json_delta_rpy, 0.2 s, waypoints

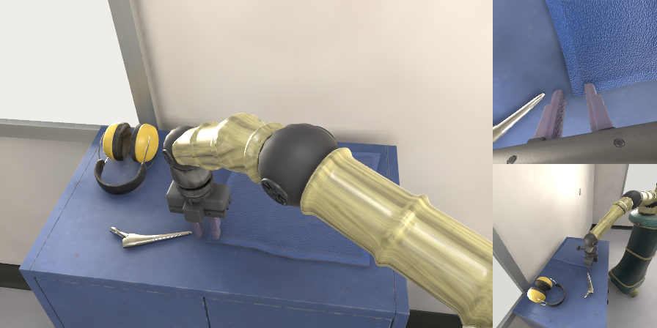R 700 97 24, -4 -4 -100, -76 -65 6, 26. Camera 110 374 811, 61 -39 -69, -58 -81 -5

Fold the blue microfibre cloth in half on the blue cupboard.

{"arm": {"position": {"x": 0.1, "y": 0.0, "z": -9.0}, "rotation": {"roll": 0.0, "pitch": -0.1, "yaw": 0.0}}}
